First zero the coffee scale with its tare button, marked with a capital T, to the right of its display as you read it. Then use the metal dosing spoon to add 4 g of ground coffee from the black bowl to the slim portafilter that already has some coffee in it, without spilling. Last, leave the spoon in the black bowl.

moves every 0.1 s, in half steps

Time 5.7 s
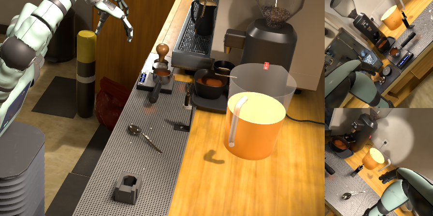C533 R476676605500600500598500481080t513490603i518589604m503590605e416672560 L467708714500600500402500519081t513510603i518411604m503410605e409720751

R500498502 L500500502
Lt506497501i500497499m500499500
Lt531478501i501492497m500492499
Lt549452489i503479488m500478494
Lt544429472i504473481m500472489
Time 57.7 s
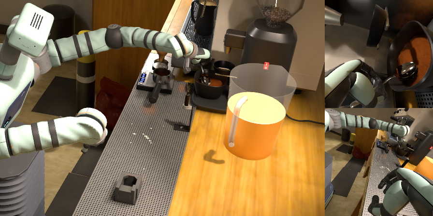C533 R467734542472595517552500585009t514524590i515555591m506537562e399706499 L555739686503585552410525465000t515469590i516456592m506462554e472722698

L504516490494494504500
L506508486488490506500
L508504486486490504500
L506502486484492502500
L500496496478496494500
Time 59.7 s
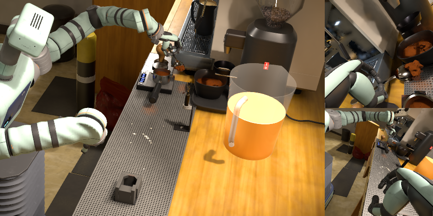C533 R467734542472595517552500585009t514524590i515555591m506537562e399706499 L526734692520598505415520451000t515469590i517456592m506462555e449719731

L438502520508500506500
L440500520508500506500
L446500518508500506500
L454500514506500506500
L472500510
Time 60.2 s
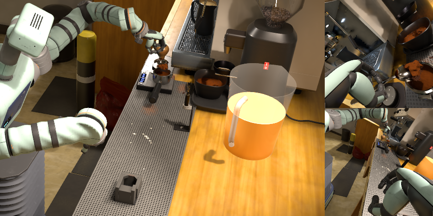C533 R467734542472595517552500585009t514524590i515555591m506537562e399706499 L512735696517598511414520452000t515469590i517456592m506462555e440717737

hold
hold
hold
hold
hold
L498498504
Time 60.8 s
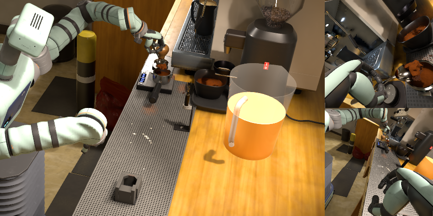C533 R467735542472595517552500585009t514524590i515555591m506537562e399706499 L511735696516598511414519452000t515469590i517456592m506462555e440717738

hold
L498498504
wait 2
L498492500514500506500
L500484496528500512500
L502480490532500514500
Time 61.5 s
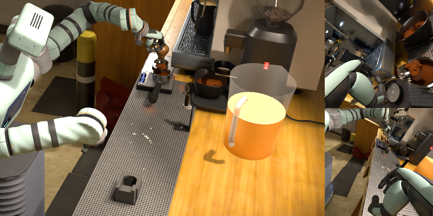C533 R467734542472595517552500585009t514524590i515555591m506537562e399706499 L511733696510597524413520455000t515469590i517456592m506462555e443716735

L502482490532500514500t501496499i500504498
L502482490532500514500
L502484488530500514500
L504484486530500514500e522460454
L506484486532500514500e518454450
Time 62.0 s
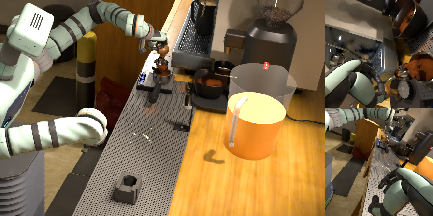C533 R467735542472595517552500585009t514524590i515555591m506537562e399706499 L512728693497586552410520461000t516469591i516456592m506462555e452710724

L506484486532500512500e516458450
L508486484530500512500e514458448
L508488484530500514500e514460444
L506488484532500514500e512464444
L506490482530500512500e512468442
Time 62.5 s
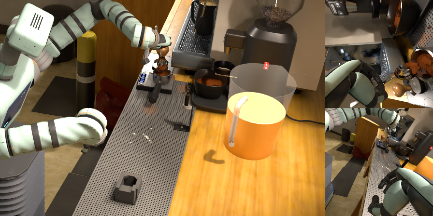C533 R467735542472595517552500585009t514524590i515555591m506537562e399706499 L514725689486565575408519466000t516468591i516456592m506462555e455699711

L506490484526500512500e508472446
L504494492516500508500e506484466
Le504494484
Lt500496498
L496500504498502498500
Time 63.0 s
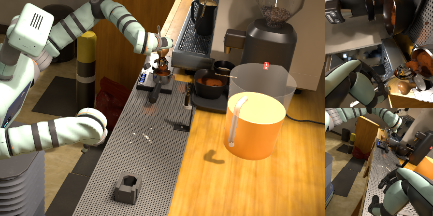C533 R467734542472595517552500585009t514524590i515555591m506537562e399706499 L515724687483557581407517468000t516468591i516456592m506462555e456696704

L496498510488502494500
L494498516478500490500e484496522
L490500520474500488500e480492524
L490500520474500488500
L492500518476500490500
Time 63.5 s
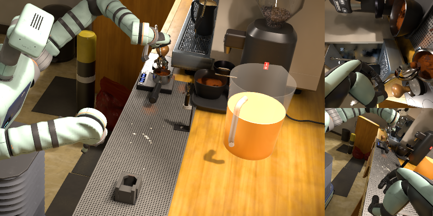C533 R467734542472595517552500585009t514524590i515555591m506537562e399706499 L514724690490573568408520465000t515468591i516456592m506462555e452696712

L492502516478500490500
L496500510486500494500
hold
hold
L498498502
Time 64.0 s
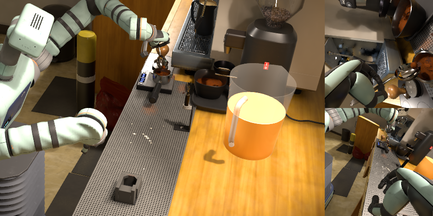C533 R467735542472595517552500585009t514524590i515555591m506537562e399706499 L513725691493579561409520463000t515468591i516456592m506462555e450698717

hold
hold
hold
hold
hold
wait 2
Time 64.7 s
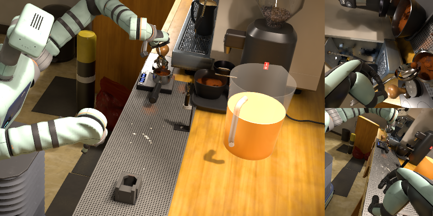C533 R467735542472595517552500585009t514524590i515555591m506537562e399706499 L513725691492579561409520463000t515468591i516456592m506462555e450698717

hold
hold
hold
hold
hold
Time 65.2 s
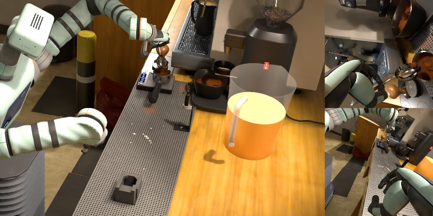C533 R467735542472595517552500585009t514524590i515555591m506537562e399706499 L513725691492579561409520463000t515468591i516456592m506462555e450698717

hold
hold
hold
hold
hold
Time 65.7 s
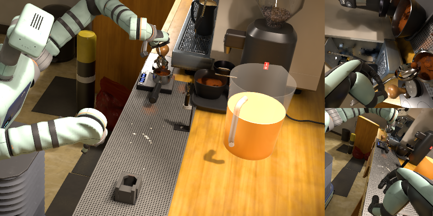C533 R467735542472595517552500585009t514524590i515555591m506537562e399706499 L513725691492579561409520463000t515468591i516456592m506462555e450698717

hold
hold
hold
hold
hold
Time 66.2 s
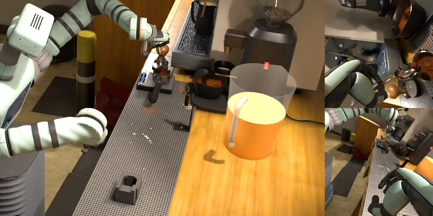C533 R467735542472595517552500585009t514524590i515555591m506537562e399706499 L513725691492579561409520463000t515468591i516456592m506462555e450698717

hold
hold
hold
hold
hold
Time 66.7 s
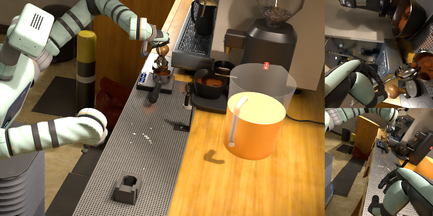C533 R467735542472595517552500585009t514524590i515555591m506537562e399706499 L513725691492579561409520463000t515468591i516456592m506462555e450698717

hold
hold
hold
hold
hold
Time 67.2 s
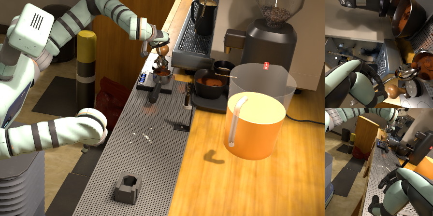C533 R467735542472595517552500585009t514524590i515555591m506537562e399706499 L513725691492579561409520463000t515468591i516456592m506462555e450698717

hold
hold
hold
hold
hold
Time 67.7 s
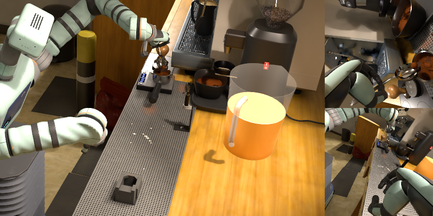C533 R467735542472595517552500585009t514524590i515555591m506537562e399706499 L513725691492579561409520463000t515468591i516456592m506462555e450698717

hold
hold
hold
hold
hold
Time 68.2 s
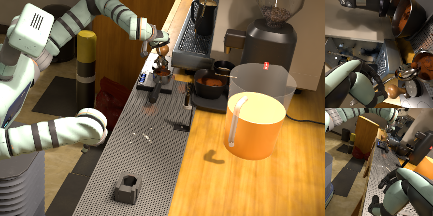C533 R467735542472595517552500585009t514524590i515555591m506537562e399706499 L513725691492579561409520463000t515468591i516456592m506462555e450698717

hold
hold
hold
hold
hold
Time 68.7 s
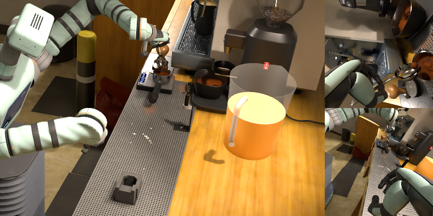C533 R467735542472595517552500585009t514524590i515555591m506537562e399706499 L513725691492579561409520463000t515468591i516456592m506462555e450698717

hold
hold
hold
hold
hold
